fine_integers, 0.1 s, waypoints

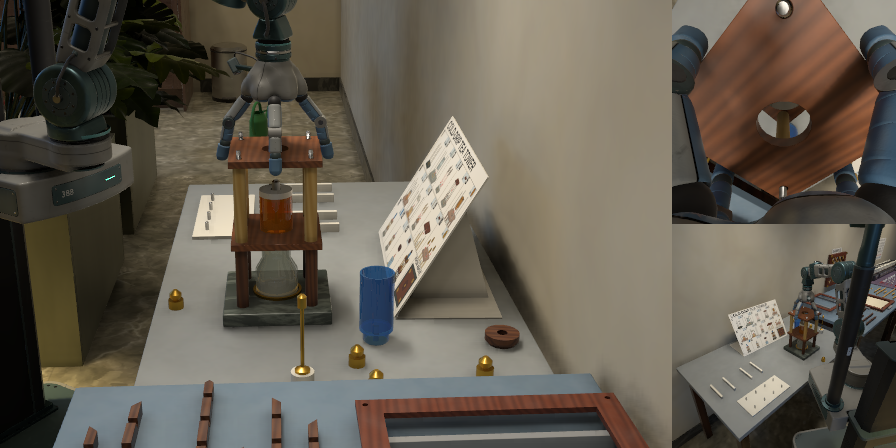R 583 89 1013, 0 0 -100, 82 58 0, 160, tips 0 -90 158, 90 0 158, 0 90 158, -90 0 158. Base. Camera 1479 -1173 1459, -49 80 -35, 85 52 0
58324,8944,101273,-14430,-27901,10,16040,0,-9024,15763,9022,0,15758,0,8994,15770,-9001,0,15770,0,0,0

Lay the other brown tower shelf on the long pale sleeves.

58317,8933,101171,-14418,-27873,-7,16040,0,-10024,15363,10078,0,15328,0,10049,15339,-10001,0,15370,-1,1,2
